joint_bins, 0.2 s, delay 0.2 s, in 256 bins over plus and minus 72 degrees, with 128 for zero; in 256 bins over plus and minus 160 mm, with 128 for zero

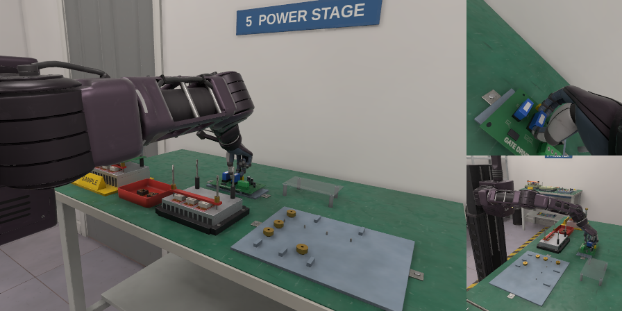R joints 95 3 -118 52 79 -48 60, 677 20 44, 0 0 -100, 100 2 0, 24, tips 13 22 104, 20 58 105, 5 59 105, -8 34 52, -18 34 47. Torso joints 565. Base. Camera -59 -476 324, 80 55 -24, 57 -82 2

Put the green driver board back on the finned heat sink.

129 128 129 129 129 127 127 29 128 128 128 128 128 128 128 128 128 128 128 126 128 128 127 128 128 128 128
